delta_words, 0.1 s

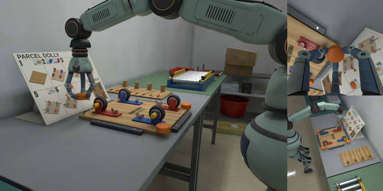R -243 206 829, 0 100 -1, -92 0 39, 40, tips 0 -28 145, 24 14 146, -24 15 145. Base. Camera 1114, 1 24 97, 100 -2 0

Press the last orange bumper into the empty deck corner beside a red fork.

R left 3 up 3 away 14 cw 3 close 15t500537478i456475462m542472464 B500500500
